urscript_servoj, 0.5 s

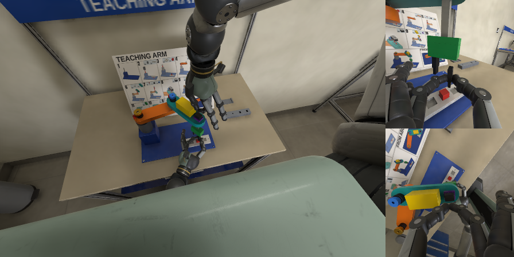R joints 130 29 -110 126 -69 29 -29, 404 -101 1119, 0 2 -100, -81 -59 -1, 0, tips 0 -9 144, 23 91 138, 0 5 146, -23 91 138. L joints -7 23 -70 110 35 2 93, 386 -103 903, 80 -59 -2, -59 -80 -1, 3, tips 0 12 145, 23 -78 145, 0 -9 146, -23 -83 143. Torso joints 776. Base. Camera 119 -15 1487, 49 -11 -86, -22 -98 0
servoj([2.2775, 0.5116, -1.9143, 2.2019, -1.2020, 0.5033, -0.5143]) # right
rq_move(255) # right
set_thumb([0.000, -0.009, 0.144]) # right
set_index([0.023, 0.091, 0.138]) # right
set_middle([0.000, 0.005, 0.146]) # right
set_ring([-0.023, 0.091, 0.138]) # right
servoj([-0.1140, 0.4008, -1.2156, 1.9157, 0.6082, 0.0269, 1.6273]) # left
rq_move(248) # left
set_thumb([0.000, 0.012, 0.145]) # left
set_index([0.023, -0.078, 0.145]) # left
set_middle([0.000, -0.009, 0.146]) # left
set_ring([-0.023, -0.083, 0.143]) # left
set_torso([0.776])
set_base([0.000, 0.000, 0.0000])

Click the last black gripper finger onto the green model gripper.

servoj([2.2762, 0.5114, -1.9152, 2.2017, -1.2014, 0.5017, -0.5146]) # right
set_thumb([0.000, -0.007, 0.143]) # right
set_middle([0.000, 0.002, 0.144]) # right
servoj([-0.0795, 0.4308, -1.2027, 2.1138, 0.5624, -0.4037, 1.5052]) # left
rq_move(255) # left
set_thumb([0.000, -0.002, 0.139]) # left
set_middle([0.000, 0.010, 0.137]) # left
set_ring([-0.023, -0.088, 0.139]) # left
set_base([0.000, 0.000, 0.0002])
